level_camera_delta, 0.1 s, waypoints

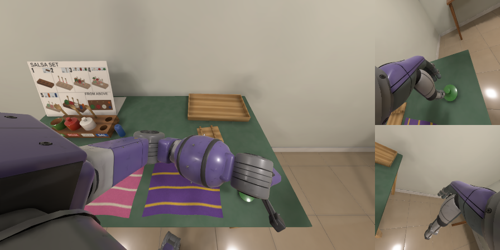R 571 223 58, 0 100 0, 47 0 88, 96, tips 15 -12 123, 21 106 124, 4 106 125, -13 107 122. L 225 442 123, 0 100 0, -91 0 -42, 34, tips 15 -22 124, 24 -71 125, 7 -71 125, -10 -40 66. Base. Head 28 48. Camera 535, 0 74 67, 100 0 0

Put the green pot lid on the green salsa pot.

R499500500500500500500 L498514500500500500501t500501500r500499499 B500500500 E502497
